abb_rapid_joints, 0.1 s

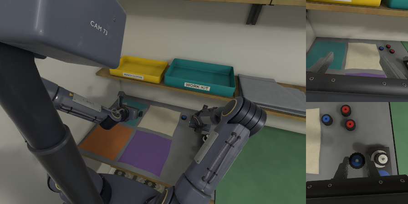R joints 9 42 7 97 -63 22 45, 596 -236 90, 47 0 -88, 0 -100 -1, 37. L joints -35 10 -4 138 -126 41 130, 452 104 283, 90 -6 -44, -7 -100 0, 110. Torso joints 468. Base. Camera -117 -180 819, 74 24 -62, 32 -95 1
T_ROB_R: MoveAbsJ [8.9,41.5,6.7,96.9,-62.5,21.9,45.4], vmax, fine, tool0;
T_ROB_R: g_MoveTo 36.5;
T_ROB_L: MoveAbsJ [-34.6,9.7,-4.3,138.5,-126.3,40.8,130.3], vmax, fine, tool0;
T_ROB_L: g_MoveTo 110.0;
Set_torso [467.7];
Set_base [0.0,0.0,0.0];

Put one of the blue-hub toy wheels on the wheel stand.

T_ROB_R: MoveAbsJ [13.6,36.6,7.3,102.4,-62.2,19.6,42.1], vmax, fine, tool0;
T_ROB_R: g_MoveTo 27.9;
T_ROB_L: MoveAbsJ [-34.6,9.8,-4.3,138.5,-126.4,40.8,130.4], vmax, fine, tool0;
